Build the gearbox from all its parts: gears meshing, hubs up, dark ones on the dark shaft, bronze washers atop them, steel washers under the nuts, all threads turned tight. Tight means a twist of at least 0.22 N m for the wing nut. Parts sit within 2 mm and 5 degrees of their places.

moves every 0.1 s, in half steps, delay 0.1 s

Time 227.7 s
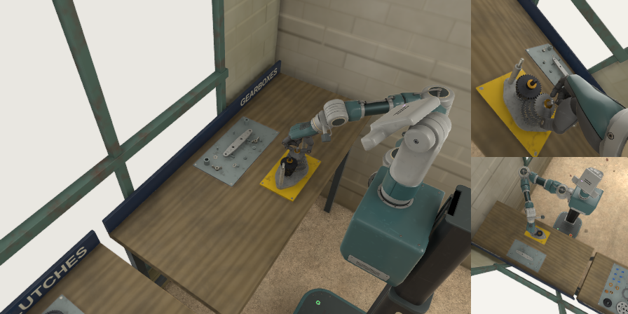C547 R558750487500600499403500524016t517525606i517569608m506543574r490540564l478540557e664693487

hold
R500484498t499495500i499506500l501500501
R498470498t498492501i499509500
R488456503500504500500t498493500
R473454511500508500500t500496500l500499501
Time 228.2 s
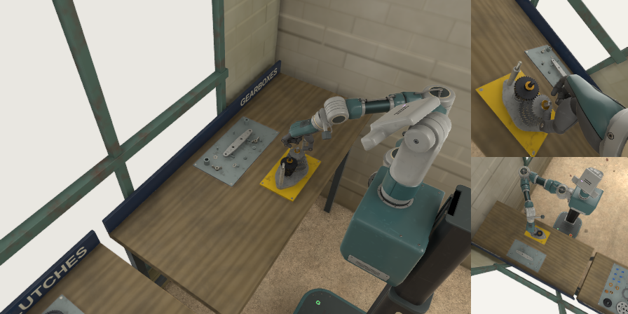C547 R558747487500600499403500524025t516519607i516575608m506543574r490540566l479540559e664693487

R445468529500512502500
R421490544502514502500
R408510552502516502500e411520543
R406522552502516502500e408520536
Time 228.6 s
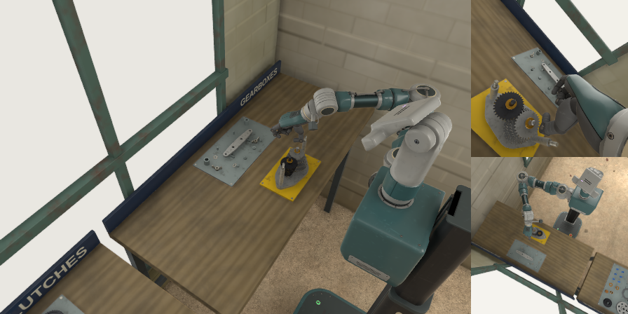C547 R546742494499600500405499532029t516517607i516577608m506543574r490540566l478539560e655695492

R408530552502518502500e407520530
R409536550502518502500e408524524
R410538552502518502500e407526518
R411542549502516502500e409526511
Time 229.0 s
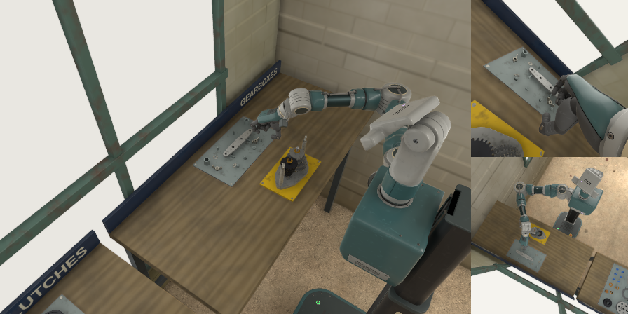C547 R527748505499600500410499543029t516517607i516577608m506543574r490540566l478539560e636699499

R413548549502518502500e414524507
R417550547502518504500
R427552541502516504500
R442550533502512502500
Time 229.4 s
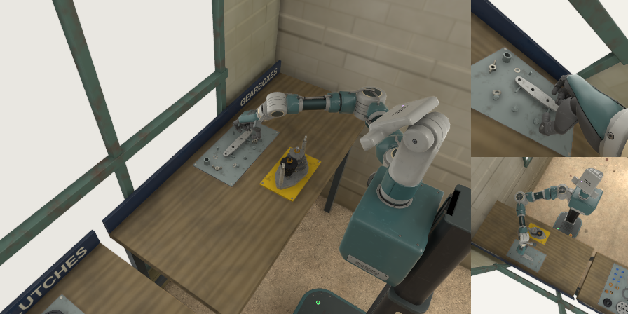C547 R510758515498600501415498553029t516517607i516577608m506543574r490540566l478539560e617704500

R466544520502508502500
R485530510502506502500
R498516500
hold
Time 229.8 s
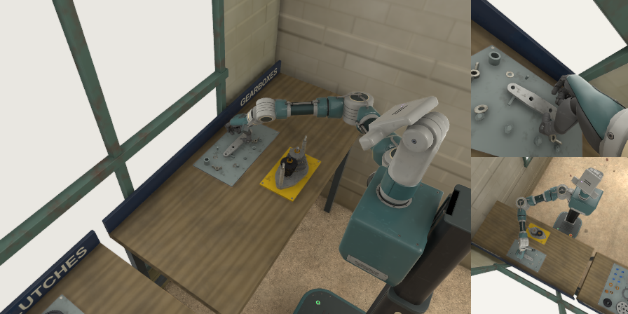C547 R503766519497600501419497558029t516517607i516577608m506543574r490540566l478539560e608709499

hold
hold
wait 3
R502508498
R502518498
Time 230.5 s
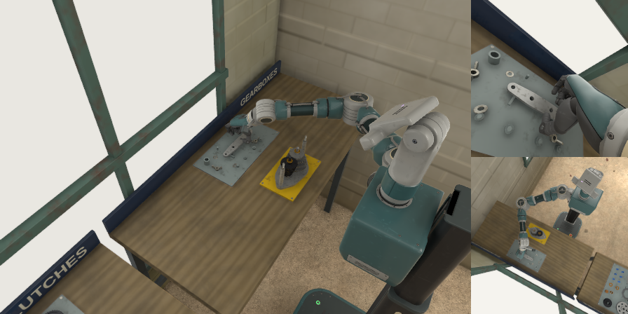C547 R503766519497600502419497558029t516517607i516577608m506543574r490540566l478539560e608709499

R502530498
R502532498
R501530496
R502518498
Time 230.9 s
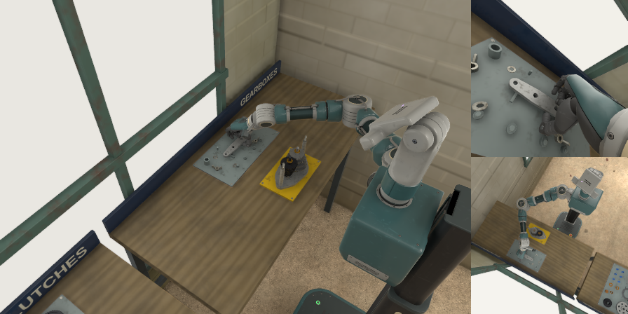C547 R504772519497600502419497558029t516517607i516577608m506543574r490540566l478539560e608711499

R502510498
hold
hold
hold
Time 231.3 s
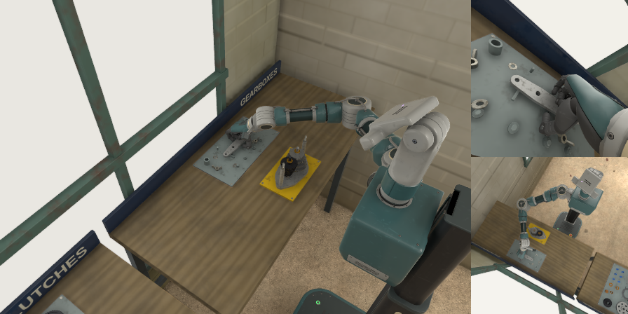C547 R504774519497600501419497558029t516517607i516577608m506543574r490540566l478539560e608713499

Rt500503500i500497500
Rt500505500i500495500
Ri501495500
Rt501504500i501495500
Ri501495500
Ri500495500
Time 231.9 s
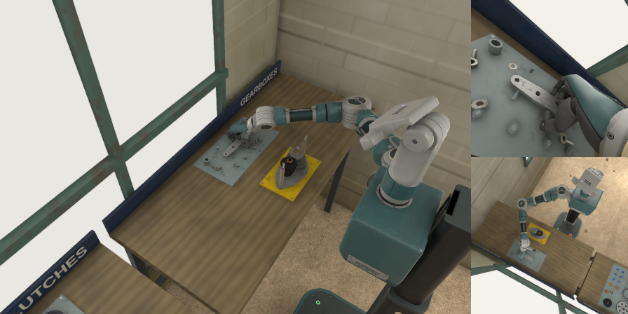C547 R504774519497600502419497558021t516522607i517572608m506543574r490540566l478539560e608713499

Ri500495500
Rt500503500i500500499
Rt500502499i501498499
Rt500505498i501495498m500500497r500500497l501500498
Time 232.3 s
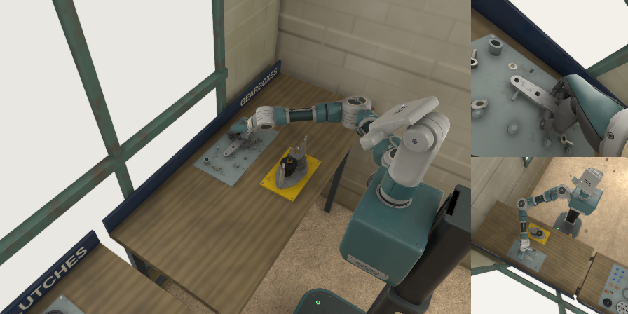C547 R504774519497600502419497558018t517523607i517568608m506543574r490540566l478539560e608713499

Rt500506498i501491497
Rt500506498i501492497m500500497r500500497l501501497
Rt500508498i501491497m500500497r500500497l501500497
Rm500500497r500500497l501500497
